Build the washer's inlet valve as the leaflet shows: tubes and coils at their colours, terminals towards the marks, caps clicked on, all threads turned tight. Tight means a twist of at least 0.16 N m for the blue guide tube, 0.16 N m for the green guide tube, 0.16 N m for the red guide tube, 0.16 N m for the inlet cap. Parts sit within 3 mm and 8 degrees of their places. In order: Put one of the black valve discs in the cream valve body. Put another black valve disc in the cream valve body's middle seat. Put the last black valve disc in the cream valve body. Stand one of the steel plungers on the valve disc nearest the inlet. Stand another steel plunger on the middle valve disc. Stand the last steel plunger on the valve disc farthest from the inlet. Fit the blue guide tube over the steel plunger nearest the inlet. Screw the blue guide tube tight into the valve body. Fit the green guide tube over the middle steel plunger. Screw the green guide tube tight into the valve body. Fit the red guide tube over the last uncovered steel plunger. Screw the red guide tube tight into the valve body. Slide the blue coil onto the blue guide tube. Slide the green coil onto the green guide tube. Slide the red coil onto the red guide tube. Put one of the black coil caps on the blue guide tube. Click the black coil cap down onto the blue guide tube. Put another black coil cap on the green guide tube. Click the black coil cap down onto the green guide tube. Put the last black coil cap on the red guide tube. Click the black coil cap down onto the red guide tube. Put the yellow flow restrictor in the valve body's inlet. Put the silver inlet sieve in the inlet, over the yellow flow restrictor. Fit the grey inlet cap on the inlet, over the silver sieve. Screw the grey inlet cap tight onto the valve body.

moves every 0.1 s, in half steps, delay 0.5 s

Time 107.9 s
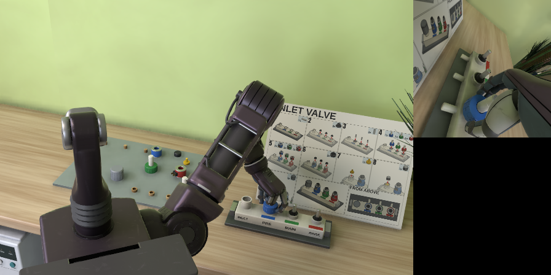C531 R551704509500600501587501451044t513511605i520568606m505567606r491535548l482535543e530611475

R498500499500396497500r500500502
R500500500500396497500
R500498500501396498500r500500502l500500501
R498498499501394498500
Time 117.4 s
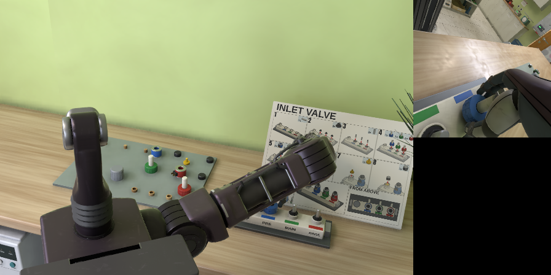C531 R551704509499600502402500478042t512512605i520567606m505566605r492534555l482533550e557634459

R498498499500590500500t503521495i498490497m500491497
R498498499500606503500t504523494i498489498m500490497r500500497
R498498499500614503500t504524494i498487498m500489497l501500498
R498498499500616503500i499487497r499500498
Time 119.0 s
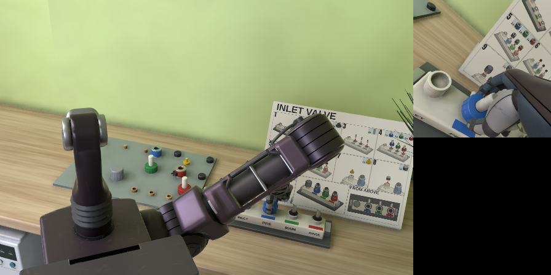C531 R552705509499600502547499589032t512516604i520561606m506560605r492534549l482533544e553612442

R498498503502616501500e419484587
R498498503502614501500e431500574
R498498503500602503500e444510560
R498498506500584503500t502524494i499488497m500492497r500501499l500501499e465518541
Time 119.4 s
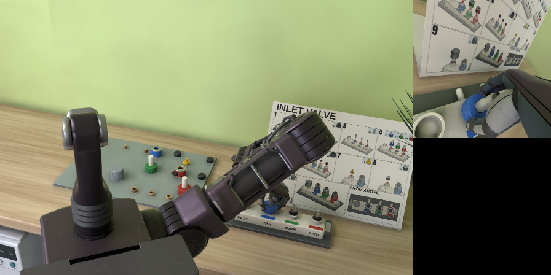C531 R552705508499600501597500526032t513516604i520561606m505560605r492535548l482534544e551617455

R499498504502548501500
hold
R499498502503502500500
hold
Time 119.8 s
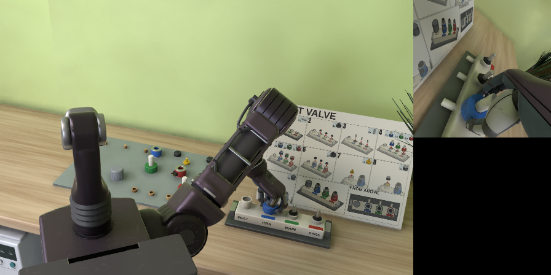C531 R551705508500600501585500447032t513515604i520561606m505559605r492535548l482534544e535613473

R499498502502500501500
Rt504518496i499491498m500493498
Rt501506499i500497499m500497499
R499498502503496500500t500499500i500501500m500501500e489496505
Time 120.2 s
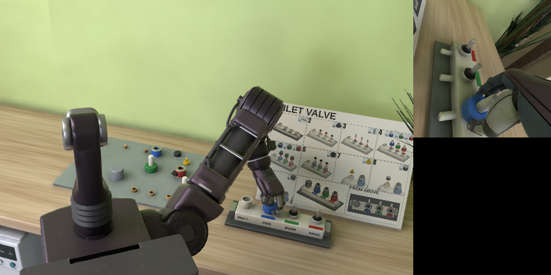C531 R551705509500600501557501418032t511516604i520561606m505560605r492536547l482535543e531616478

R499498502501470498500t500497500i500503500m500503500e486484499
R499498502501442498500t500495500i500505500m500505500
R498498499500416500500t501492500i499508500m500509500r500500503l500500502e516476467
R500498497500402500500t501495500i499506500m501508500r500499503l500499502e545484449
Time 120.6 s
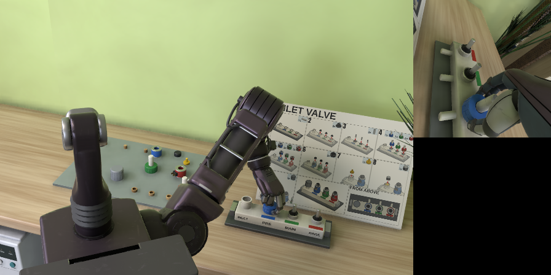C531 R551705509500600501557501418032t511516604i520561606m505561605r492536547l482535543e531616478

R498500499501396498500i499503500m501503500r500498506l501498505e551488443
R498500499502396497500t501501500r500499504l500499503e555494438
R497498500502394497500i500499500m500498500
R497498500502394497500r500500503l500500501
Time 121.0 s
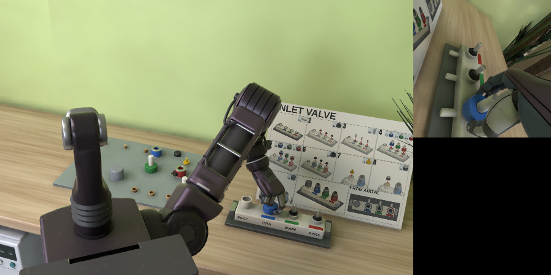C531 R551705509500600502572501431038t511513604i521565606m505564605r492536547l482535543e529613477

R498498499501396496500r500500502l500500501
R498498499500394497500r500500502l501500503
R498498499501396498500
R498500499501396498500
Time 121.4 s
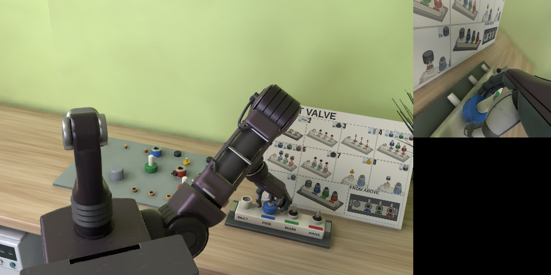C531 R552705509499600501600501497049t512509604i520570606m506570605r492534552l482533547e538610466

R500500500501396498500
R500500500501394498500
R498498499501394498500
R497498500500396497500
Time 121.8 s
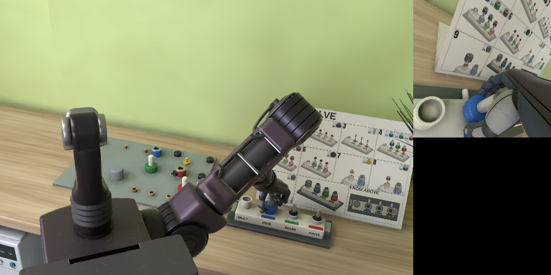C531 R551705509500600501574499567047t512509604i520569606m505569605r492534555l482533548e545608453

R497498500500396497500e526546504
R497500500501396498500
R498500499501396498500
R497500500498396499500
